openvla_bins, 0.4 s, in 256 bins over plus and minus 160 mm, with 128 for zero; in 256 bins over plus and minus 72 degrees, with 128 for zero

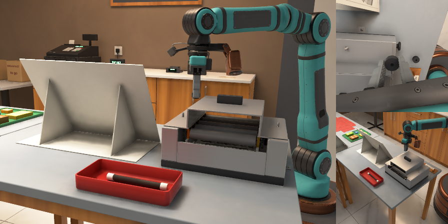R 92 -61 988, -2 98 21, 4 -21 98, 28. Camera 296, 3 -98 -21

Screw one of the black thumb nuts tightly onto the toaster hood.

102 128 65 129 95 121 0
